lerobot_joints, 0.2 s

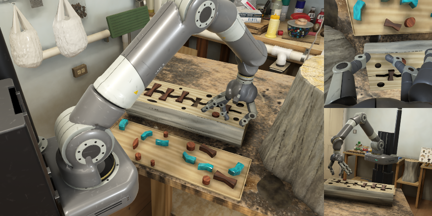R joints 4 42 13 88 -25 62 -123, 662 68 153, -4 3 -100, -46 89 5, 41, tips 0 -33 176, 30 123 158, 0 31 178, -30 123 159. Torso joints 843. Base. Camera -34 -510 794, 43 70 -57, 85 -52 0
{"j1.pos": 3.6, "j2.pos": 41.7, "j3.pos": 13.0, "j4.pos": 87.8, "j5.pos": -25.0, "j6.pos": 62.5, "j7.pos": -123.1, "grip.pos": 27, "thumb_x.pos": 0.0, "thumb_y.pos": -33.4, "thumb_z.pos": 175.8, "index_x.pos": 30.3, "index_y.pos": 123.2, "index_z.pos": 158.0, "middle_x.pos": 0.0, "middle_y.pos": 31.0, "middle_z.pos": 177.6, "ring_x.pos": -30.3, "ring_y.pos": 122.6, "ring_z.pos": 158.7, "t1.pos": 842.9, "forward.pos": 0.0, "left.pos": 0.0, "turn_left.pos": 0.0}

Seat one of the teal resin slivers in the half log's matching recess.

{"j1.pos": 9.3, "j2.pos": 37.5, "j3.pos": 12.8, "j4.pos": 96.1, "j5.pos": -22.9, "j6.pos": 57.6, "j7.pos": -123.9, "grip.pos": 27, "thumb_x.pos": 0.0, "thumb_y.pos": -33.4, "thumb_z.pos": 175.6, "index_x.pos": 30.3, "index_y.pos": 124.4, "index_z.pos": 157.3, "middle_x.pos": 0.0, "middle_y.pos": 31.7, "middle_z.pos": 177.4, "ring_x.pos": -30.3, "ring_y.pos": 124.3, "ring_z.pos": 156.9, "t1.pos": 842.9, "forward.pos": 0.0, "left.pos": 0.0, "turn_left.pos": 0.0}
